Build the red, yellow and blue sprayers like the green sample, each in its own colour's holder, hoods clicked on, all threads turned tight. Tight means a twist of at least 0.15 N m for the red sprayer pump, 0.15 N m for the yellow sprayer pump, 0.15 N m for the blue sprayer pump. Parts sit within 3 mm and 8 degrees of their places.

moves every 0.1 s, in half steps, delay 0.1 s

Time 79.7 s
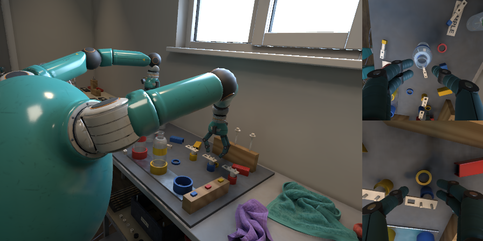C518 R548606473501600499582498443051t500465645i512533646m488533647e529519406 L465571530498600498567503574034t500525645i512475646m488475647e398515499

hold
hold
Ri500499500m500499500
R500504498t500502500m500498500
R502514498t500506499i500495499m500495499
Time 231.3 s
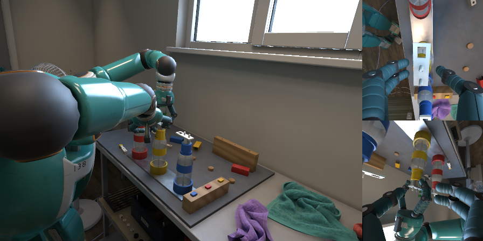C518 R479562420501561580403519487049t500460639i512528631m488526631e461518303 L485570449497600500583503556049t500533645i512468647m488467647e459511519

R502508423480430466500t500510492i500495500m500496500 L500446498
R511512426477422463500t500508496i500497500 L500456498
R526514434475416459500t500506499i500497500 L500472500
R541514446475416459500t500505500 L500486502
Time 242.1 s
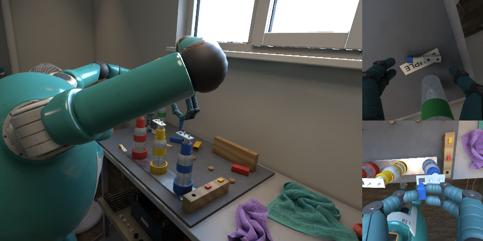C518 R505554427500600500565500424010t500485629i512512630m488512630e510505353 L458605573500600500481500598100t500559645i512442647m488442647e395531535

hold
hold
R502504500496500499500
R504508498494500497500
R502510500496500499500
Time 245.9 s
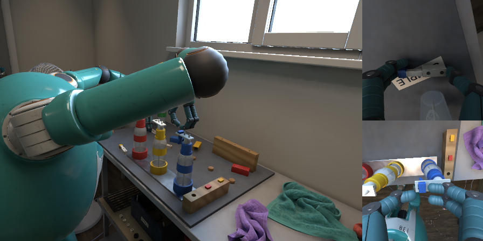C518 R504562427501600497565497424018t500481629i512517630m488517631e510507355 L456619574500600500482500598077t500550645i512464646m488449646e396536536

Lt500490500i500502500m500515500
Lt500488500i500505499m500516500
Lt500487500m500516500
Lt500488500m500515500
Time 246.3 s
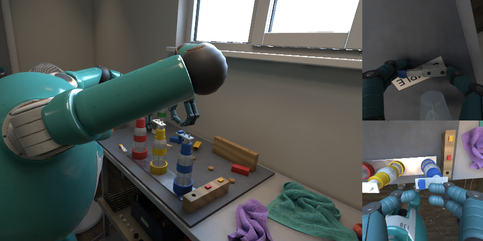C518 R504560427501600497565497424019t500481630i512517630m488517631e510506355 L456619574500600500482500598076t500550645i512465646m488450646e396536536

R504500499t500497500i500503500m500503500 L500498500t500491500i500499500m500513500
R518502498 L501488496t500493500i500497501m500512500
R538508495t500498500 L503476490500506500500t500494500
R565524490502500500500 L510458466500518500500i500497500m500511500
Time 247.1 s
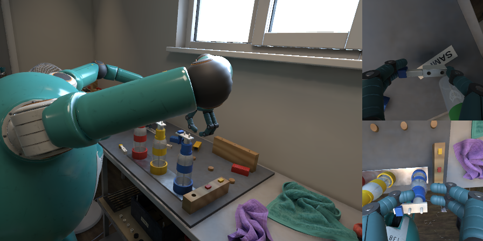C518 R523569424501600498565498424024t500479630i512520631m488520631e513514352 L460607562500600501504499600077t500550645i512464646m488449646e392530535

R575596488504498499500e514546496 L529442397498554502500i500502500
R569592489 L531442397500554502500m500514500
R557582491502500500500 L533442397498554500500
R536558495 L531442397498554500500t500492500i500499500m500513500
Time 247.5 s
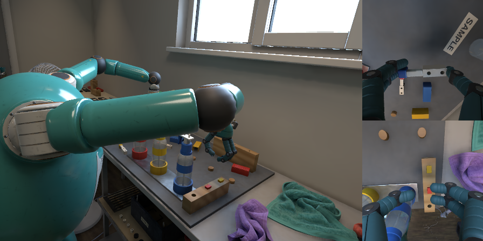C518 R538587422500600499565500424024t500479630i512520631m488520631e517525351 L466595542500600501539499592076t500550645i512466646m488449646e393524534

R516534498 L531442399498554500500m500512500
R504514499 L531440397498554500500t500493500i500498500
L531444397500554500500e550472481
R500500500 L533444397500554500500i500499500
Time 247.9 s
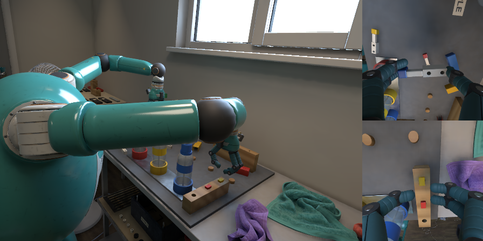C518 R545598420500600500565500424024t500479630i512520631m488520631e517530352 L474580516500600500577500564076t500550645i512465646m488449646e400520532

L531442397500554500500t500491500i500501500m500514500
L531446397498554502500t500490500m500515500
L533446397498554502500i500502500
L535450393500556500500m500514500
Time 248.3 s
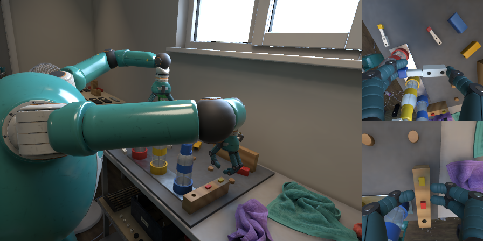C518 R545599420500600500565500424024t500479630i512520631m488520631e517530352 L481568493500600500596500527076t500550645i512465646m488449646e414514526

L534456391500556500500t500491500m500513500
L534464389500558500500i500499500e573478442
L534468389498560500500t500492500m500512500e572480434
L536474388498558500500t500493500i500498500e571488428
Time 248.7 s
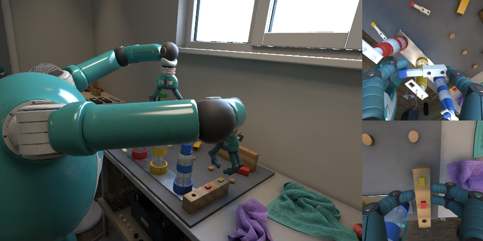C518 R545599420500600500565500424024t500479630i512520631m488520631e517530352 L488558468500600501599500484076t500550645i512466646m488449646e431509515

L535480385500560498500m500511500e568488421
L535492385500560500500m500512500
L536494386500560500500t500491500i500501500m500514500
L533502395498554500500t500490500
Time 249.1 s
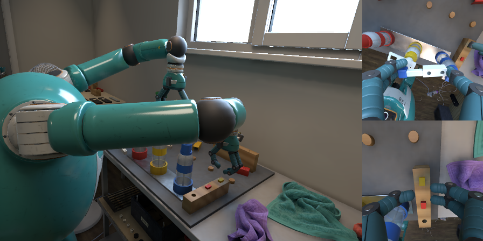C518 R545599420500600500565500424024t500479630i512520631m488520631e517530352 L496554443500600501581501442076t500550645i512464646m488449646e446507498

L527508414498544498500i500502500m500515500
L517512447500528498500i500501500m500513500
L507512477500514498500t500491500
L501508494i500499500
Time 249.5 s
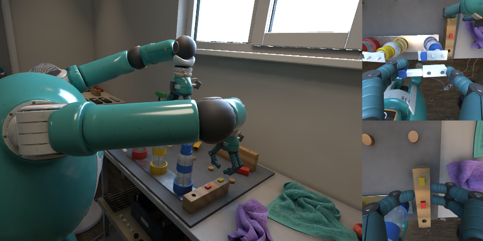C518 R545598420500600500565500424024t500479630i512520631m488520631e517530352 L502555424500600500558500418076t500550645i512466646m488449646e455509482

L500504498t500492500m500512500
Lt500493500
Li500499500
L502500502t500492500
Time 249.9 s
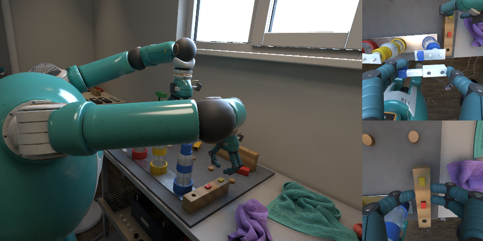C518 R545598420500600500565500424024t500479630i512520631m488520631e517530352 L502556423500600500556500417076t500550645i512465646m488449646e456509482

L506500503
L511504505t500491500m500513500
L517508508502502500500i500501500m500514500
L521510509
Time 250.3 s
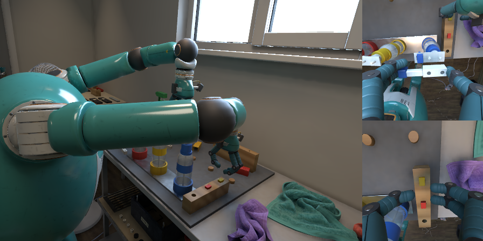C518 R545598420500600500565500424024t500479630i512520631m488520631e517530352 L504557424500600500556500417076t500550645i512465646m488449646e456510481

L517510506502500498500
L508508503
Lm500513500
hold
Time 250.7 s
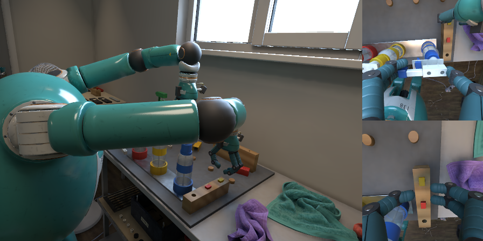C518 R545599420500600500565500424024t500479630i512520631m488520631e517530352 L507559425501600501555500417076t500550645i512465646m488449646e457511480

L500500500
Lt500492500i500499500m500512500
hold
L500502500
L500506500502502498500
L500510500
L500510500t500491500i500501500m500514500
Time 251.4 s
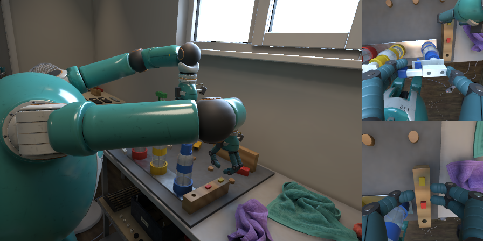C518 R545598420500600500565500424024t500479630i512520631m488520631e517530352 L507560425502600502555500416076t500550645i512465646m488449646e457511481

L500510500
L500512500
L500512500m500513500
L500512500
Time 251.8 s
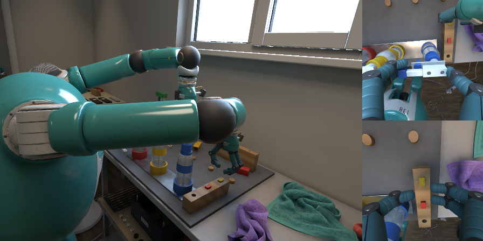C518 R545598420500600500565500424024t500479630i512520631m488520631e517530352 L507562425502600502555500416076t500550645i512465646m488449646e457512481

L500510500
Lt500492500i500499500m500512500
L500500500
Lt500493500
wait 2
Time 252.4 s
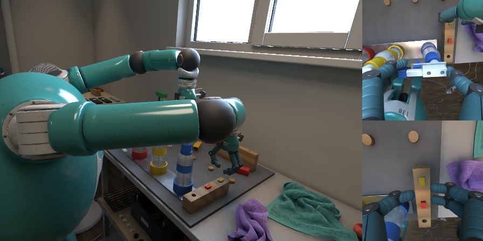C518 R545599420500600500565500424024t500479630i512520631m488520631e517530352 L507563425502600502555500416076t500550645i512465646m488449646e457513481

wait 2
Lt500492500
Lt500491500m500513500
Rt500502500i500499500m500499500 Lt500492500
R500504500t500503499 Lt500496500m500506500
R502510502t500505498i500497499m500497499 Lt500501500m500499500
R502524502t500501500i500499500m500499500 Lt500502500i500498500m500498500
R502538502t500502499i500498499m500498499 Lt500503500i500496500m500497500
R500544500t500503499i500497499m500497499 Lt500504500i500495500m500497500
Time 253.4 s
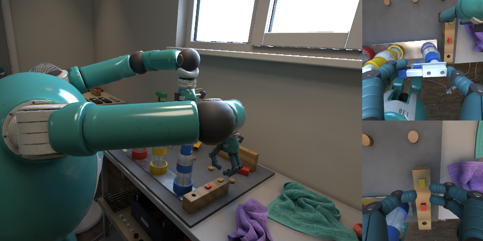C518 R546601421500600500565500424019t500482628i512518630m488518630e517531353 L507563425502600502555500416079t500552645i512465646m488448646e457513481

R500544500t500499500i500499500m500499500 L500498500t500507500i500486500m500492500
R500534500t500498501i500500501 L500492500t500507500i500480500m500492500
R500522500t500498502 L500484500t500504500m500496500
R500510500t500504501i500496501m500496501 L500474500i500490500m500501500
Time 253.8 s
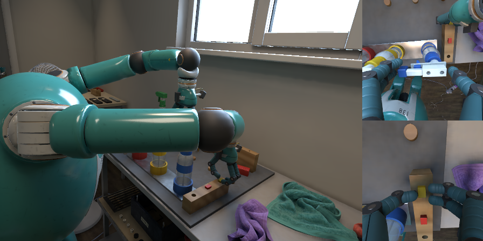C518 R546609421500600500565500424016t500483628i512517630m488517630e518536354 L507563425502600502555500416091t500557645i512456647m488443646e457513481

L500466500
Rt500505500i500495500m500495500 L502470500
Rt500499500i500495500m500495500 L502478500
Rt500499500i500499500m500499500 L500488500
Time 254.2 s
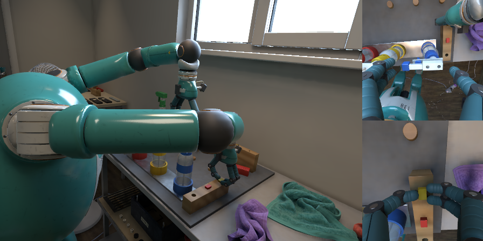C518 R546611421500600500565500424011t500485629i512514631m488514631e518537354 L507556425502600502555500416100t500559645i512442647m488441646e457510480

Rt500501499i500499499m500499499
Rt500504498i500499499m500498499
Ri500498499
Rt500504498 Lt500498500i500501500m500501500
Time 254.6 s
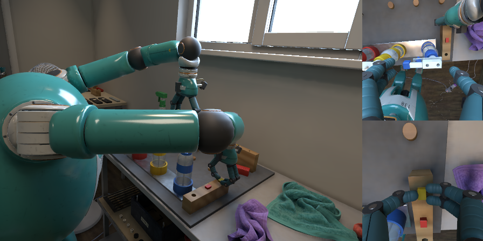C518 R546611421500600500565500424011t500485629i512513630m488513630e518537354 L507555425502600502555500416100t500559645i512442647m488442646e456509480

Ri500497499m500497499 L501500510500494500500t500488500i500509500m500510500
L499500526500484500500t500486500i500512500m500513500
R500494500 L499506555500468500500t500490500i500512500m500513500
R500482500 L497514585498450500500t500495500i500512500m500512500
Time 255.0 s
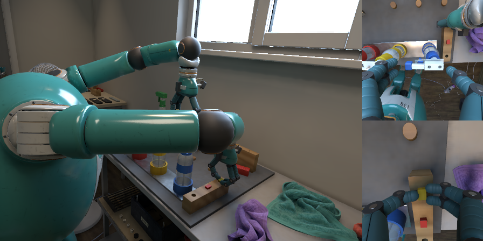C518 R546611421500600500565500424010t500485628i512513630m488513630e518537354 L507555428502600502559500419084t500550645i512449647m488449646e456509482

R498456502 L495524603498438500500i500512500m500512500
R496432502 L496532609498436500500t500496500i500512500m500512500
R483418508 L496542607500436500500t500494500i500512500m500512500
R466414518 L495550605500436502500t500491500i500505500m500505500
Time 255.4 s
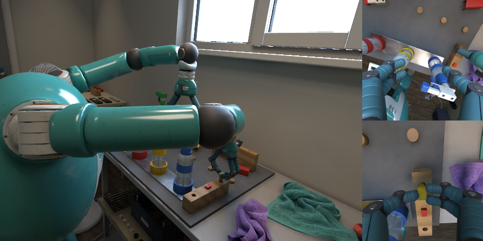C518 R545602421500600500565500424010t500485628i512513630m488513630e518532353 L506560449501600502588500452065t500545645i512463647m488463646e449511497

R443416530 L495552603500438500500t500488500i500505500m500505500
R426418540 L495552605500438500500t500499500i500502500m500502500
R415418545e485448528 L495554605498438500500t500497499i500506499m500506499
R413418547 L495554605498438500500t500499500i500501500m500500501
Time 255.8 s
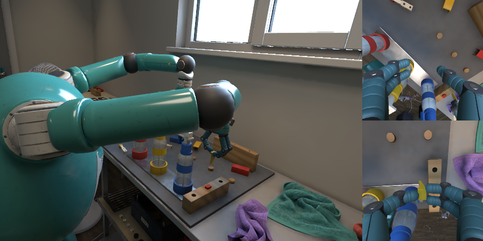C518 R534583427500600500565500424010t500485628i512513630m488513630e516523355 L505571472500600502600500498048t500535645i512469647m488470647e441517510

R415420545 L497552603500438500500t500495500i500502500m500502500
R413422547 L497554603500438500500i500499500m500499500
R413424547 L495554603500438500500t500499500i500501500m500501500
R409428548 L497552603500440500500t500496499i500503499m500503499
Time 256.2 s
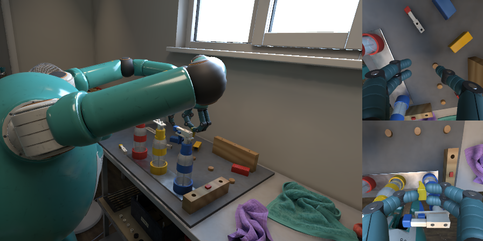C518 R515566437500600500565500424010t500485628i512513630m488513630e511512363 L504583495499600500589501545044t500532645i512472647m488472647e433523518

R404438551 L495552603500438500500t500498500i500499500m500499500e482520516
R402452553 L497552603500438500500
R406474550 L496552597500444500500
R415504545 L496552581500452500500
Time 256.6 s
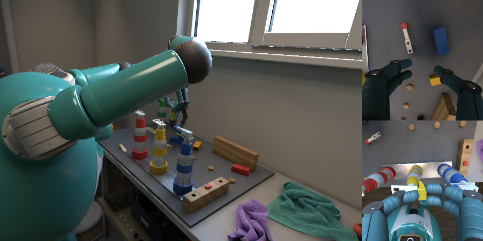C518 R494552449500600500565500424010t500485628i512513630m488513630e504503376 L503594519499600499559502581041t500530645i512472646m488472646e429528522

R440518534 L499542557502466500500
R468518518 L500528530502482500500
R487512506 L501516510
hold
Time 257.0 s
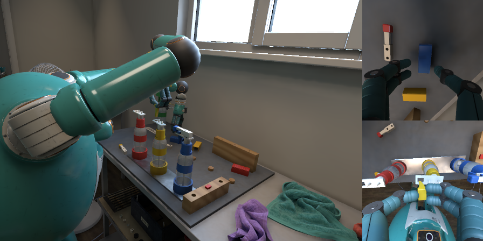C518 R480554456500600500565500424010t500485628i512513630m488513630e499502385 L503604532499600499535502594042t500530645i512471646m488471646e430534523

hold
hold
R502502500500502498500
R502504500497512492500e490486503
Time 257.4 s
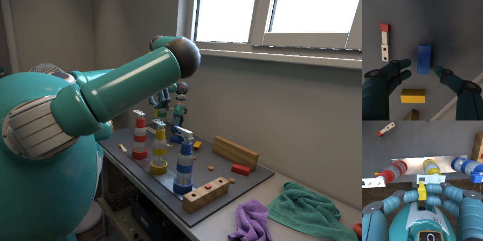C518 R479554456500600500565500424010t500485628i512513630m488513630e499503385 L503605532499600499535501594042t500530645i512471646m488471646e430535523

R502508500496518488500
R502510500499512492500
R500510500500504498500
R500512500 L500500500500498500500
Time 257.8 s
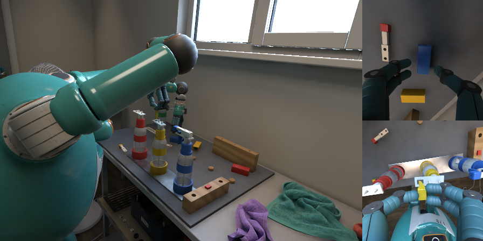C518 R480556456506600498558495418010t500485628i512513630m488513630e498500386 L503604532499600499535501594042t500530645i512471646m488471646e430535523

R500512500
R500510500
hold
hold
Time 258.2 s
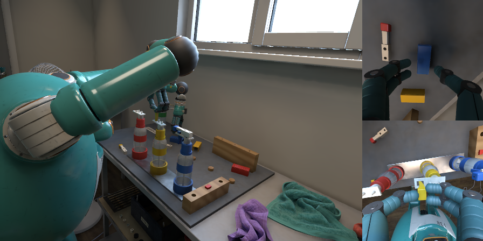C518 R480558456505600498558495418010t500485628i512513630m488513630e498502386 L503605532499600499534501594042t500530645i512471646m488471646e430535523

hold
R500506500t500505498i500495498m500495498 L498506502m500501500
R500514502t500512494i500490495m500490495 L498514502t500494499i500505499m500505499
R498524502t500518488i500485491m500485491 L496528502t500498500i500502500m500502500
R498532502t500519487i500484490m500484490 L498540502t500492498i500506499m500506499
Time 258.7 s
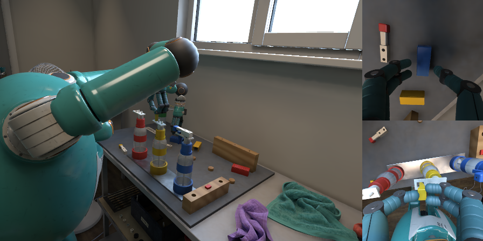C518 R480560456505600498558495418009t500486628i512512630m488512630e499502386 L502606532499600499534501594040t500529645i512472646m488472646e430535523

R498534502t500519487i500483490 L498546502t500501501i500500501m500499501
R500530502m500483490 L500542500
R500520500t500519487 L500528500
R500512500t500515491i500487493m500487493 L500516500t500497500i500504500m500504500
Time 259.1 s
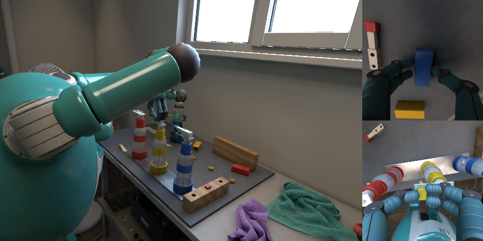C518 R480567457505600498558495419008t500487629i512512630m488512630e500505387 L502616532499600499535501594036t500527645i512474647m488474647e430540523

R500504500t500505497i500495498m500495498 Lt500495500i500506500m500505500
Rt500499500i500501500m500501500 L500502500t500495500m500506500
Rt500498500i500502500m500502500 Lt500495500i500505500m500505500
Rt500497500i500504500m500504500 Lt500494498i500505498m500505498
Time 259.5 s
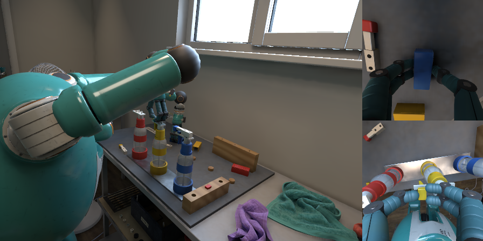C518 R480568457505600498558495418009t500486629i512512630m488512630e500506387 L502617533499600499534501594030t500524646i512478647m488477647e430541523

Rt500497500 Lt500480491i500516494m500515494
Rt500497500 Lt500468483i500525489m500525489
Lt500465481i500528488m500527488
Rt500498500 Lm500528488
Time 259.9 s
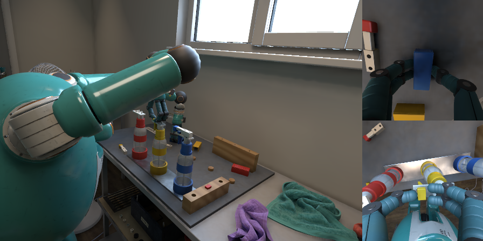C518 R480568457505600498558495418016t500482629i512516630m488516630e500506387 L502617533499600499534501594026t500521645i512479646m488479646e430541523

Rt500499500
R500496500
R500490500
R500480500m500501500
R500472500t500500501i500501500
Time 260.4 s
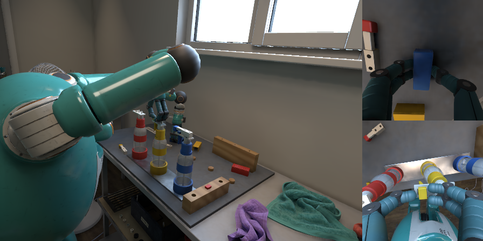C518 R480567457505600498558495418017t500481628i512516630m488516630e500506387 L502617533499600499534501594025t500521644i512479646m488479646e430541523

R500466500
R500472500
R500482500
R500492500
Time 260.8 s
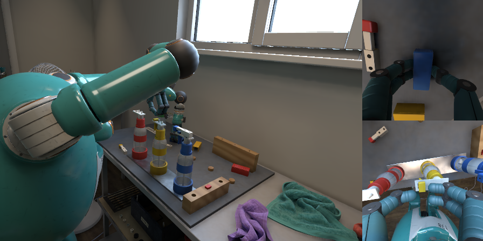C518 R480561457505600498558495418018t500481629i512517630m488517630e499503387 L502617533499600499534501594025t500521644i512479646m488479646e430541523

hold
hold
R496498484 L499488496500504500500
R491494465 L501472490500512500500
